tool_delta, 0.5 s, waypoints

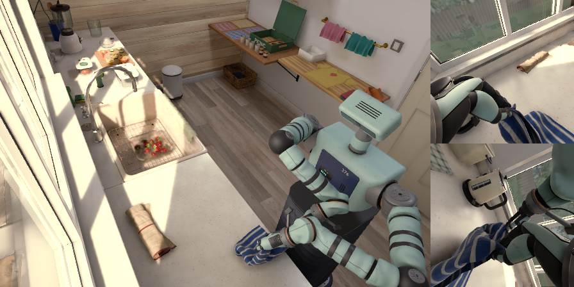R 334 945 572, -39 90 21, -80 -21 -57, 1, tips 13 29 105, 17 42 105, 4 43 106. L 217 945 518, -15 90 40, 89 -5 45, 0, tips 12 -29 105, 17 -39 104, 4 -39 104. Base. Camera 2063, 4 67 74, 100 -6 0

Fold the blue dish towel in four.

R545498512500506501499t502524490i499485493m500492496 L453501510500494500500t504478491i499513494m500505497 B500500500
